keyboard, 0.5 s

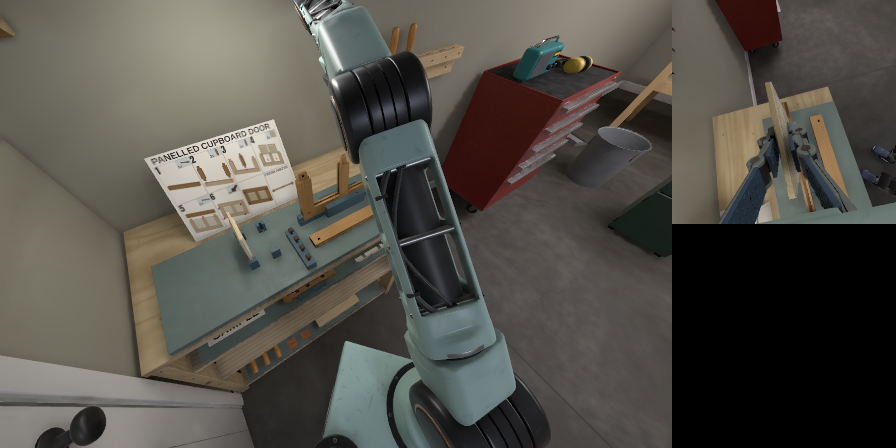R 81 341 671, 42 87 27, 55 -1 -84, 14. Base. Camera 1524, 0 79 62, 100 0 0

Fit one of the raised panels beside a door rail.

> d1 f15 s1 j1 x13
